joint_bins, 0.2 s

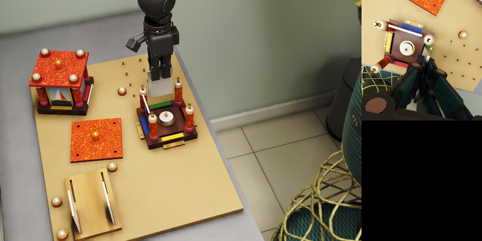R joints 150 28 19 118 -46 -49 28, 643 -235 184, 0 0 -100, 19 -98 0, 3. Torso joints 595. Camera 691 693 1077, -7 -64 -76, -99 11 0

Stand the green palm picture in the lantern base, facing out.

120 125 124 130 123 140 131 0 128
